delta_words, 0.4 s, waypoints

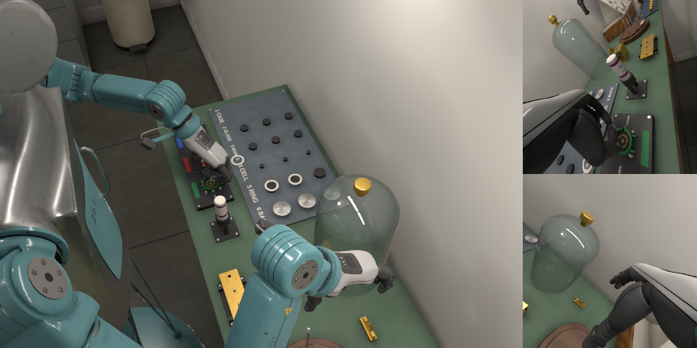R 105 737 355, 0 100 0, 94 0 33, 96, tips 15 -12 123, 21 106 124, 4 106 125. L -143 917 733, 0 100 -1, -90 1 45, 4, tips 18 -33 106, 19 -59 107, 7 -44 66. Base. Camera 955, -3 77 63, 100 4 0

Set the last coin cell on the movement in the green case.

R right 1 tipaway 0 L left 13 down 14 away 9 tipaway 0 close 4t500498499i500502500m500501501 B500501500
